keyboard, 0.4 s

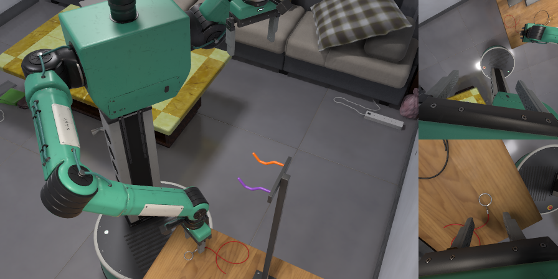R -42 1221 702, 0 100 0, -62 0 79, 55. L 108 644 933, 0 100 0, -87 0 -49, 110. Camera 1279, 0 73 68, 100 0 0

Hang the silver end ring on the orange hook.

R> d1 f12 w1 x42
